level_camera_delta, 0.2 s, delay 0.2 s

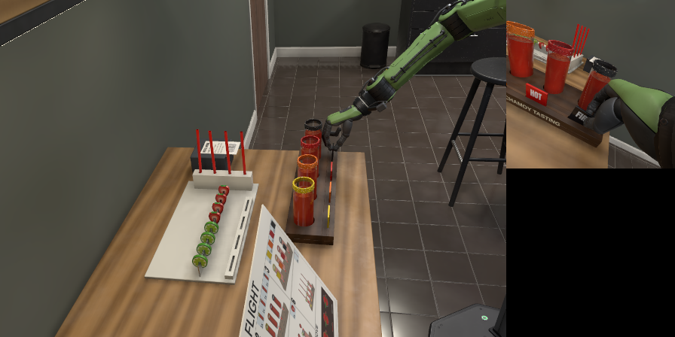R 211 747 1245, -19 96 -22, -98 -17 13, 0, tips 16 42 124, 22 57 123, 4 56 125, -10 40 66. Base. Camera 1644, -3 55 84, 100 6 0

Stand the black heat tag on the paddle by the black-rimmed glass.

R500500501500500501504t500496499i499503500m501503500r500500500 B500500500
